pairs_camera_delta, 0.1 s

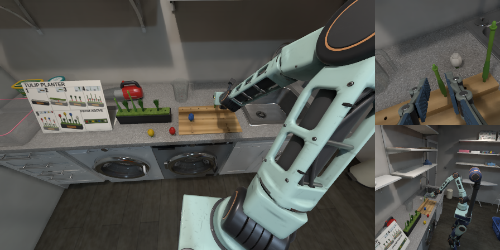R 188 -168 770, 6 -27 96, 100 5 -4, 29. Base. Camera 652, 0 -64 -77

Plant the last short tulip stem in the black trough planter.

position x=+0 y=-5 z=+17 rotation rx=+0.0 ry=+0.1 rz=+0.0 grip=-3 | base forward=+0 left=+0 turn_left=+0.0
